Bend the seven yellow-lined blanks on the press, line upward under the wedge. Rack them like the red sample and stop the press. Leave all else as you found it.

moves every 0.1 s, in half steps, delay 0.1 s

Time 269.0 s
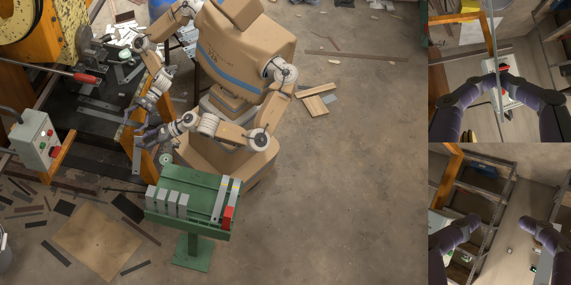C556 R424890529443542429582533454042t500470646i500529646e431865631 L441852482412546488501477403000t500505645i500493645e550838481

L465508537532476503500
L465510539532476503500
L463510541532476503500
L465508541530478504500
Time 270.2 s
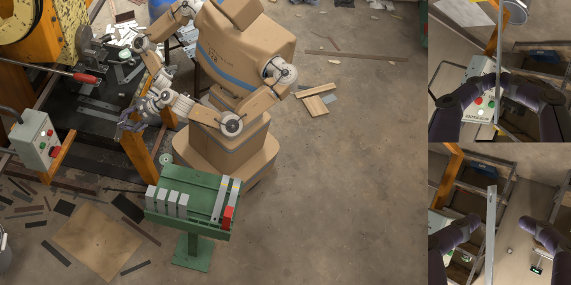C556 R424890529443542429582533454042t500470646i500529646e431865631 L420856506418552478548543423000t500505644i500493645e526844504

L489504511508496501500
L492504505504498502500
hold
hold
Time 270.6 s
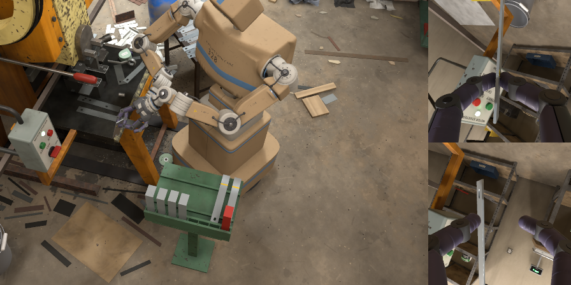C556 R424890529443542429582533454042t500470646i500529646e431865631 L419857508418553478550548428000t500505644i500493645e525844506

hold
hold
hold
hold
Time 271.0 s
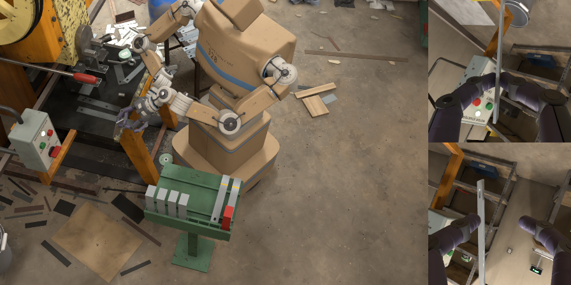C556 R424890529444542429582533454042t500470646i500529646e431865631 L419857508418553478550548427000t500505644i500493645e525844506

hold
hold
hold
hold
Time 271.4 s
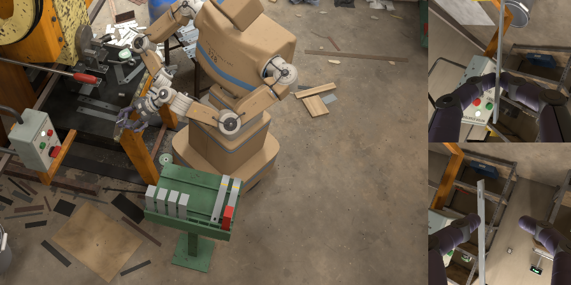C556 R424890529444542429582533454042t500470646i500529646e431865631 L419857508418553478550548427000t500505644i500493645e525844506

hold
hold
R488506495500506502500t500504500i500496500
R477510490498514506500
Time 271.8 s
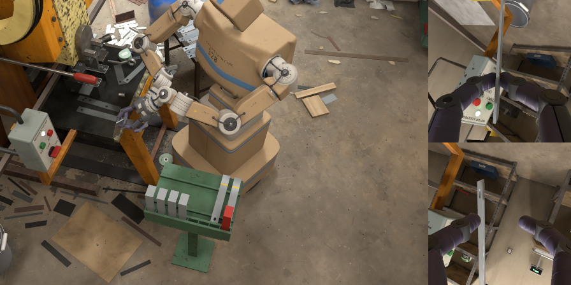C556 R424890529443542429582533454042t500471646i500529646e431865631 L419857508418553478550548427000t500505644i500493645e525844506

R467512483497520510500t500504500i500496500
R458512479497526512500t500504500i500496500e526490418
R456514479497522508500t500504500i500496500
R458512479498516506500t500504500i500496500
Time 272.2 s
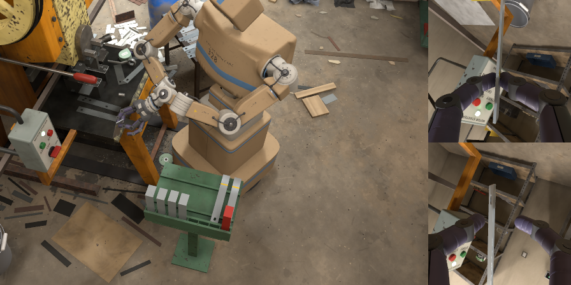C556 R417891526431536438572538442031t500476646i500524646e434864621 L419857508418553478550548427000t500505644i500493645e525844506

R465512483t500504500i500496500
R473510486t500504500i500496500
R481510491t500504500i500496500
R488508495t500504500i500496500
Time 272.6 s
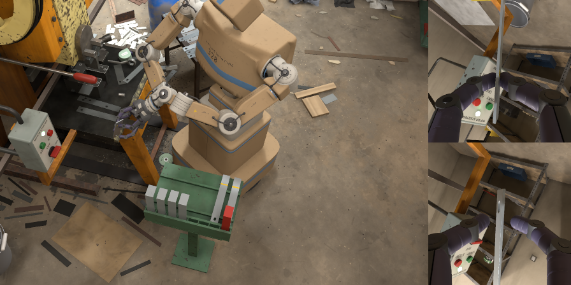C556 R411893523427534441568539438022t500481646i500520646e436865617 L419857508418553478550548427000t500505644i500493645e525844506

Rt500504500i500496500
Rt500504500i500496500
Rt500504500i500496500
Rt500504500i500496500
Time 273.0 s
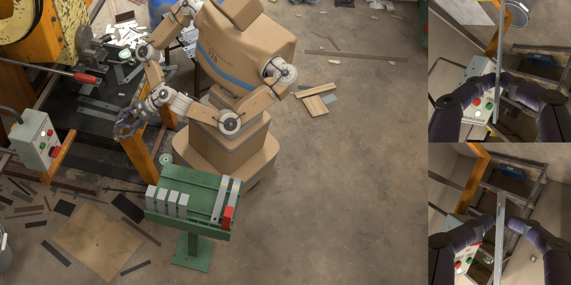C556 R410893522427535441568539438012t500486646i500515646e436866618 L419857508418553478550548427000t500505644i500493645e525844506

Rt500504500i500496500
Rt500504500i500496500
Rt500504500i500496500
Rt500504500i500496500
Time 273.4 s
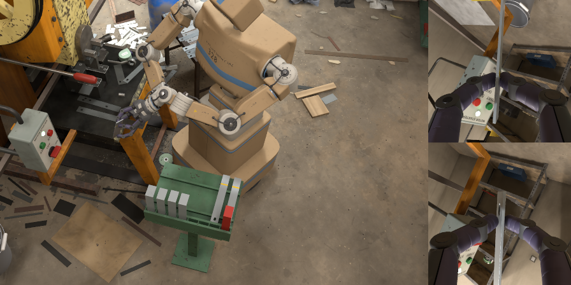C556 R410893522427535441568539438003t500491646i500511646e436866618 L419857508418553478550548427000t500505644i500493645e525844506

Rt500502500i500496500
Rt500509495i500485493
Rt500520488i500470481
Rt500528481i500461470
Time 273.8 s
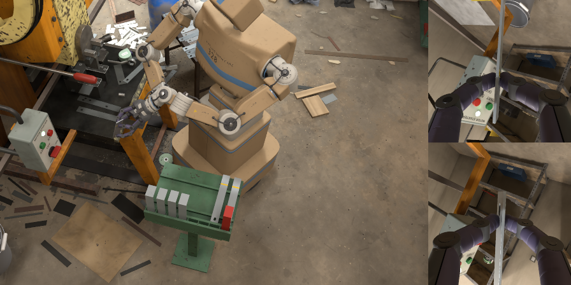C556 R410893522427535441568539438000t500493645i500508646e436866618 L419857508418553478550548427000t500505644i500493645e525844506

Rt500526483i500462472 L496502500
Rt500526483
Ri500462472
hold
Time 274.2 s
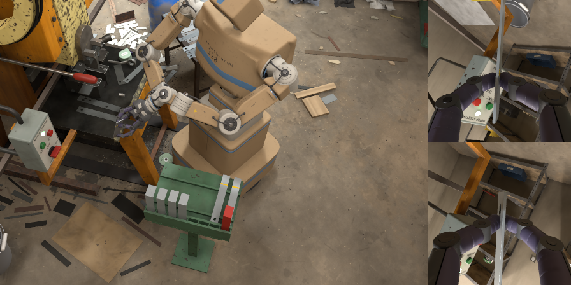C556 R410893522427534441568539438000t500495644i500507645e436866618 L419857508418553478550548427000t500505644i500493645e525844506

hold
Lt500476484i500536475
Lt500488494i500519491
L498502500t500501500i500501500
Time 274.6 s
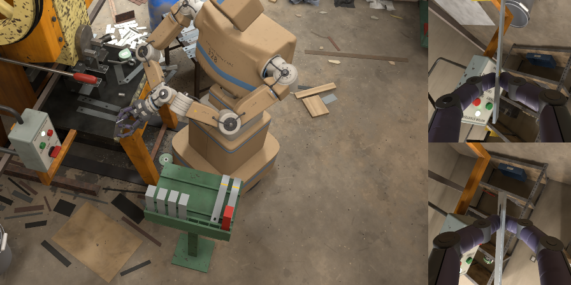C556 R410893522427535441568539438000t500495644i500507645e436866618 L419857508418553478550548427000t500505644i500493645e525844506

L500500502t500502500i500498500
R496504500 L504498504t500504500i500496500
R494512504498500500500 L513494507498504498500t500512500i500488500
R491518509496502498500 L521492510496508496500t500526500i500477500
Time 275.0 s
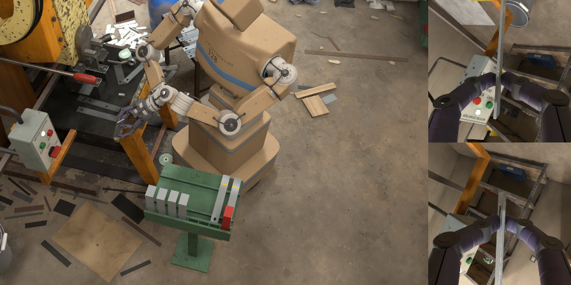C556 R410894522427534441568539438000t500495644i500508645e436866618 L421856509418553478549548427004t500510645i500489646e525845506

R485526517492504497500 L527494514494514494500t500521501i500482501
R484528523485508493500 L529498516491518493500t500511500
R480528532479512490500 L525506516489524491500i500496500
R477524536473514488500 L522512518485530489500
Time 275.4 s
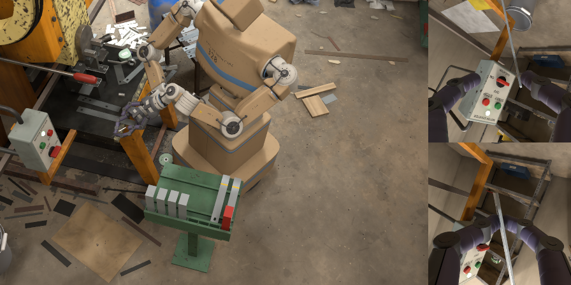C556 R408898526425532442567532432000t500495644i500508645e437868621 L427854512418554484543541420045t500532646i500470647e527847505

R477518536469516486500 L516518519483534487500t500500501
R479510536469518486500 L514520519485534487500
R481506536467520485500 L514522519485536485500
R481506536467520485500 L512520519483536485500e510478471
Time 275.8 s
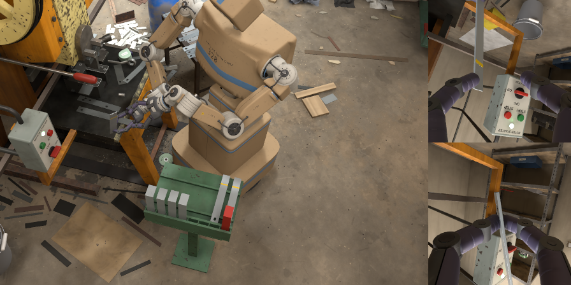C556 R404901533422528444561513422000t500495644i500508645e439872625 L432857516419559495527530409046t500532646i500469646e528847504

R481506536467518487500 L511518517483534487500e513468463
R479506536467518487500 L511520517485534487500e515464461
R479506536467518487500 L514520519485536487500e515460463
R479506536467520487500e535526507 L512520519483534487500e513458467
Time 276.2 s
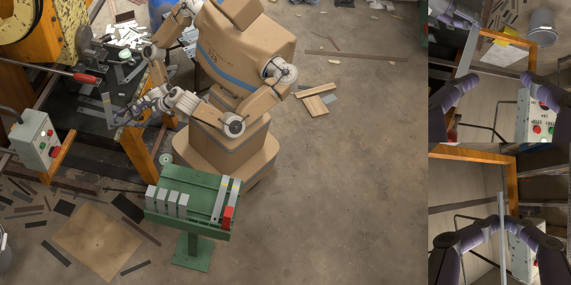C556 R400901542417522449548483414000t500495644i500507645e442875629 L436861520426567509502515401046t500532646i500469646e528840499

R479504536467520489500e547534510 L512518519483534487500e512458471
R479506536467520491500e551534508 L514518519485534487500e510458475
R479506536467520491500e548528504 L513518517485534487500e508458479
R479506536467520493500e550526502 L511520517485536487500e507456483
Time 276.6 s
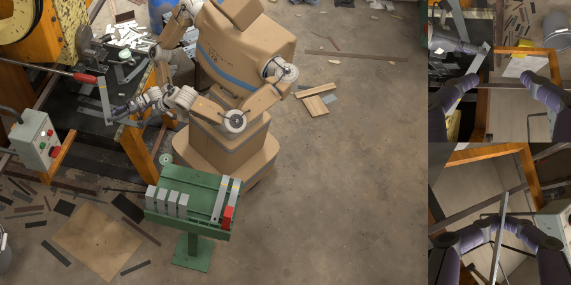C556 R396901549412519455535461415000t500495644i500507645e449880633 L439865524435574516481505402046t500532646i500469646e528830496

R479506536467520493500e552524498 L512518519483536487500e503454490
R479506536467520493500e552522494 L512518519483534487500e502456494
R479506534467520495500e551518488 L512518519485532487500e498466500
R479506534467520495500e545514484 L509518517485532489500e498472502
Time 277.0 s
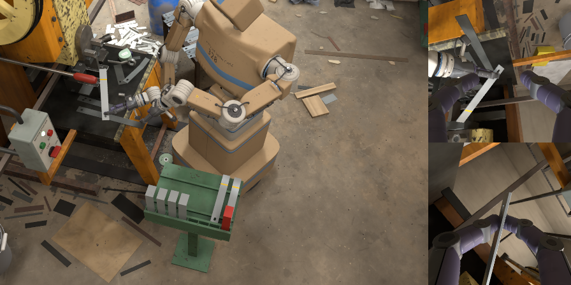C556 R392902558407514466519437424000t500495644i500507645e458885635 L443869529448582522454495411046t500532646i500469646e526820496

R477506536468522497500e545510480 L507516515487528491500e500474502
R477506536468522497500e536508477 L505512512489520491500e502480500
R479506534468522497500e532504475 L503508510493514493500e504488496
R477506534468522497500e534502473 L498506506496508496500e509492489
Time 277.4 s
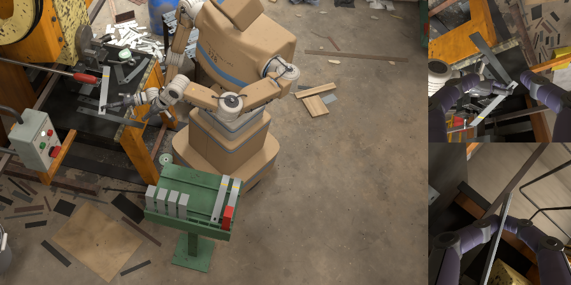C556 R387903566403509478506420440000t500494645i500507645e466887633 L446872532458588523439491422046t500532646i500469646e523814500

R477506534468522497500e530500472 L496504502498504498500
R479506534470520496500
R480504528474518496500
R484502523480516496500
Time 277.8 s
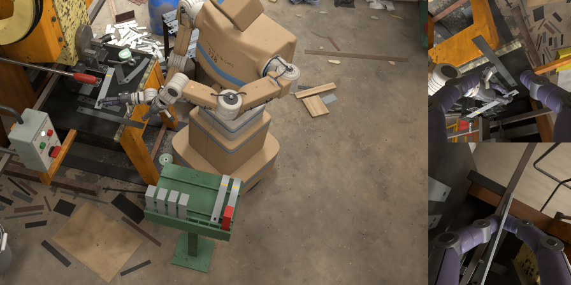C556 R383903574401508491496408461000t500494645i500507645e470888629 L447872532459588523436490423046t500532646i500469646e522812501

R489504515488510497500
R493504511492506499500
hold
hold
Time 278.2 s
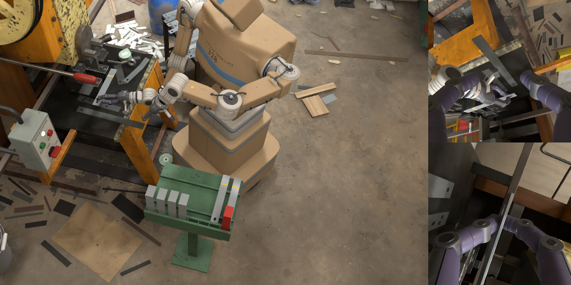C556 R381903577400509497492405470000t500494645i500507645e471887627 L447872532459588523436491423046t500532646i500469646e522812501

R496504498500500500500
hold
hold
R498502500
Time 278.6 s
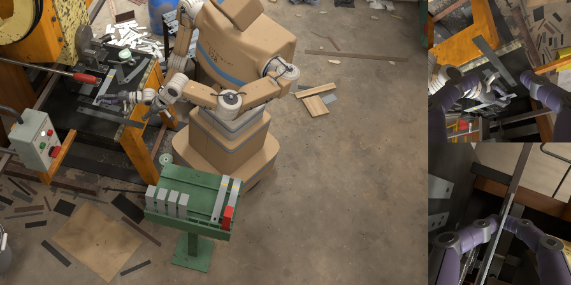C556 R381903577400509497493405471000t500494645i500507645e470887626 L447872532459588523437491423046t500532646i500469646e522812501

hold
hold
L494504498
hold
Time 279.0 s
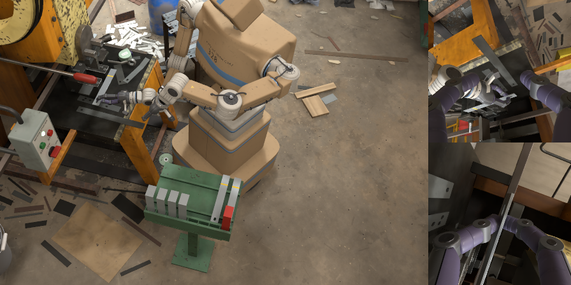C556 R381903577400509497493405471000t500494645i500507645e471887627 L447872532459588523437491423046t500532646i500469646e522812501

hold
L494502500
hold
hold
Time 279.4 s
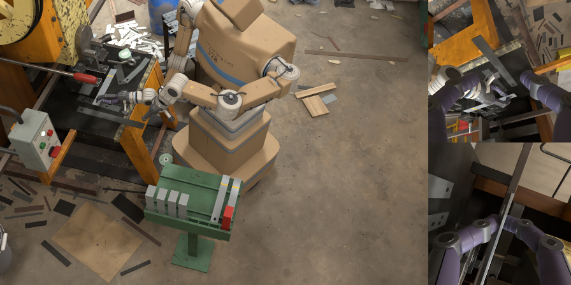C556 R381903577400509497493405471000t500494645i500507645e471887627 L446872532459588523437491423046t500532646i500469646e522812502

hold
hold
hold
R488506503
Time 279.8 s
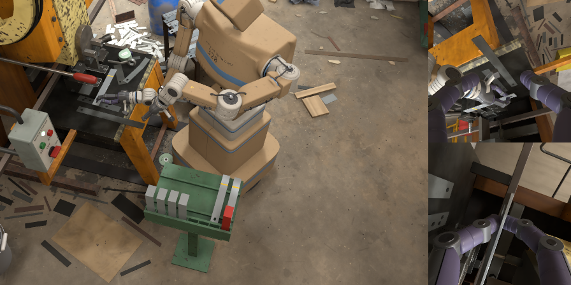C556 R381903577400509497493405471000t500494645i500507645e471887627 L446872532459588523437491423046t500532646i500469646e522812502

R477508508500500502500
R457512513500500506500
R443516517501498508500
R435518519500498506500
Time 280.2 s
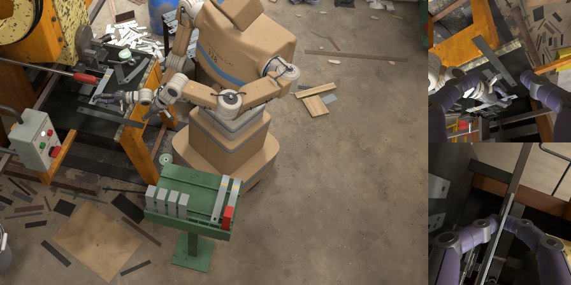C556 R375904579400506497496404471000t500494645i500507645e468887627 L446872532459588523437491423046t500532646i500469646e522812502

R435518521500498506500
R445520518498496504500
R457518515498496502500
R469514515498496502500
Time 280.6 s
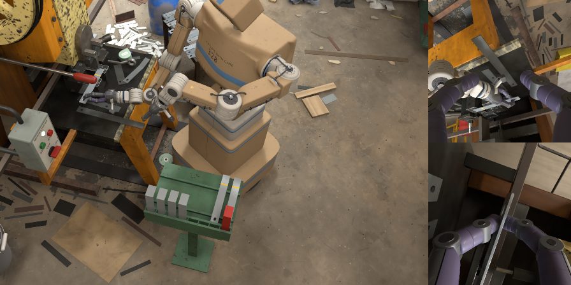C556 R364907583400502495500404472000t500494645i500507645e461884626 L446872532459588523437491423046t500532646i500469646e522812502

R479512514498496500500
R489510511
R495508508500498500500
hold
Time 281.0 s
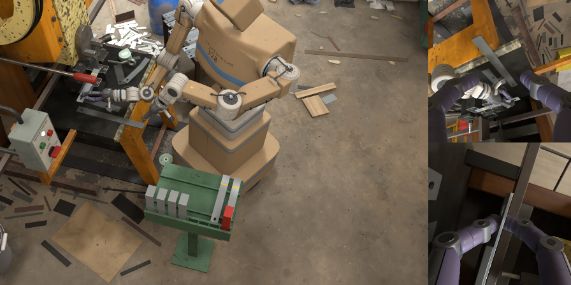C556 R360909586400501493501404474000t500494645i500507645e459884627 L446872532459588523437491423046t500532646i500469646e522812502

hold
hold
hold
hold
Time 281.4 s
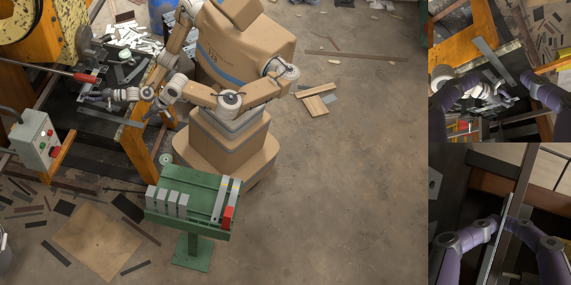C556 R360909586400500492502404474000t500494645i500507645e459884628 L446872532459588523437491423046t500532646i500469646e522812502

hold
R498506500
hold
hold
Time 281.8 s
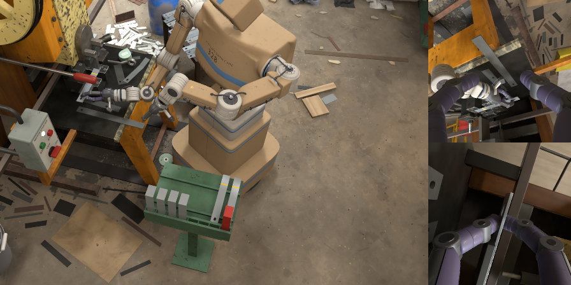C556 R360909586400500492502404474000t500494645i500507645e459884628 L446872532459588523437491423046t500532646i500469646e522812502

hold
Rt500523486i500465476
Rt500511494i500482491
Rt500499500i500500501
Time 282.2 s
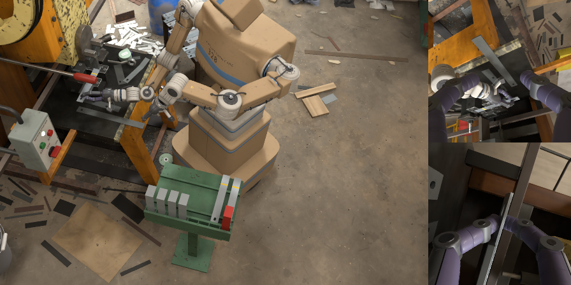C556 R360909586400500492502404474000t500494645i500507645e459884628 L446872532459588523437491423046t500532646i500469646e522812502

Rt500498500i500502500
Rt500496500i500504500
Rt500493500i500506499
Rt500492500i500507500
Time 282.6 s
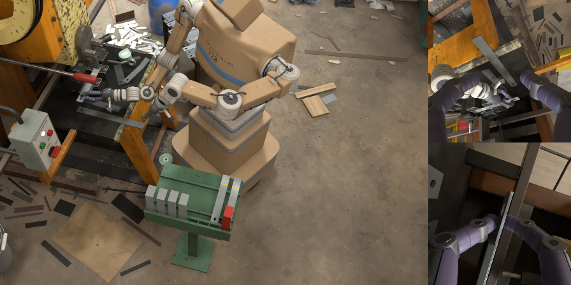C556 R360909586400500492502404474003t500491645i500510646e459884628 L446872532459588523437491423046t500532646i500469646e522812502

Rt500495501i500504501
hold
R500504498
R504504498
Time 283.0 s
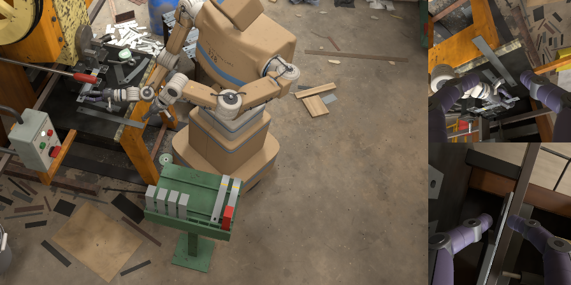C556 R360909586400500492502404473016t500484646i500516647e459884628 L446872532459588523437491423046t500532646i500469646e522812502

R517502493
R533498487
R547486482504498502500
R554470478506496506500
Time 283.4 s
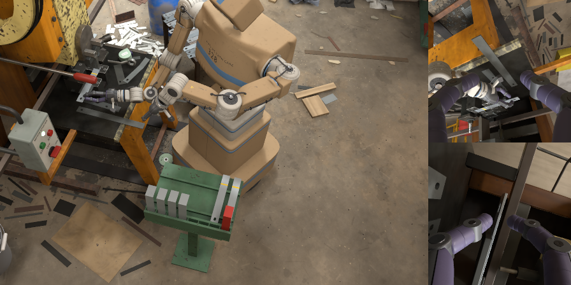C556 R366908584400500492502404473015t500484646i500516647e462885629 L446872532459588523437491423046t500532646i500469646e522812502

R554450476511494509500
R554430474515492513500e512508527
R542416477519490517500
R532406477522488518500
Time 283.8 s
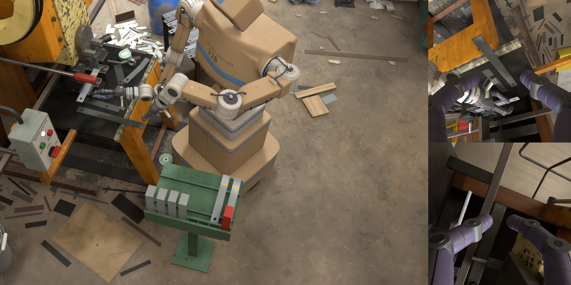C556 R376897579401496487508406466015t500484646i500516647e466888635 L446872532459588523437491423046t500532646i500469646e522812502

R526400476522488520500
R526398476522488520500e493498515
R524396476522488520500e495498510
R522394478522488520500
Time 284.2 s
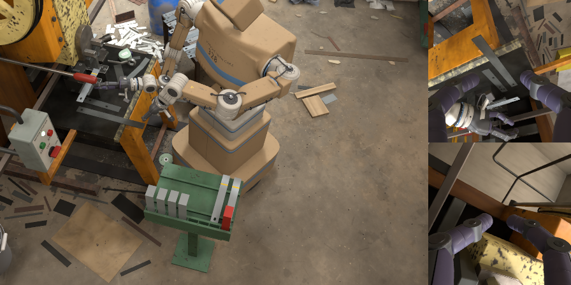C556 R385873573404485476525416452015t500484646i500516647e463887641 L446872532459588523436491423046t500532646i500469646e522812502

R522396478524486520500
R524394478524486520500
R522398476524486520500
R520398472524486520500
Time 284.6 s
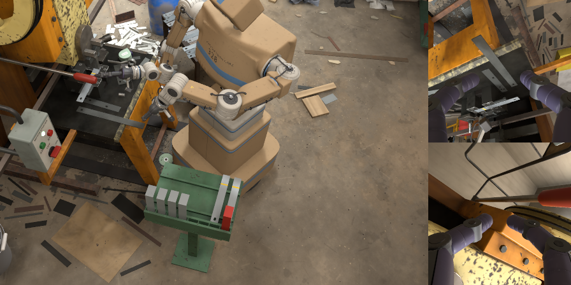C556 R390850568410477464541430442015t500484646i500516647e458886644 L446872532459588523437491423046t500532646i500469646e522812502

R511404467524486522500
R501412460524486522500e449474466
R486426451526486522500e439464471
R475438442526484522500e436454477
